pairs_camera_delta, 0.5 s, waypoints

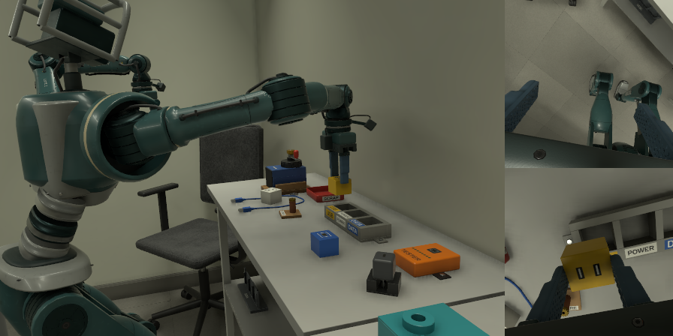R 230 23 1097, 6 98 19, 23 17 -96, 49. L -355 -135 1395, 6 98 20, 67 11 -73, 110. Base. Camera 364, -6 -98 -20

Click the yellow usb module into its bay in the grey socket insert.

R: position x=+14 y=+22 z=-10 rotation rx=-0.1 ry=-1.0 rz=-0.2 grip=-11 | L: position x=+0 y=+0 z=+0
